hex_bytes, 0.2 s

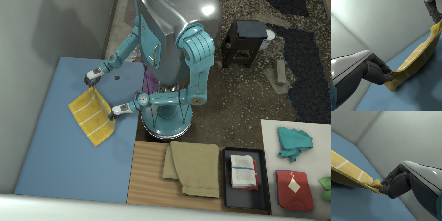R -443 1119 657, -48 84 -24, -76 -54 -37, 0, tips 15 32 124, 21 46 124, 4 45 125. L -276 1119 448, -50 84 -19, 79 54 29, 2, tips 14 -38 124, 21 -54 127, 5 -56 125. Base. Camera 1213, 2 92 40, 100 -2 0

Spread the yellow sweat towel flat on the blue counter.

7CE7038118187E681DFFF80080080080080080080080080084090080E7F48167F3FFF800800800800800800800800800800800800
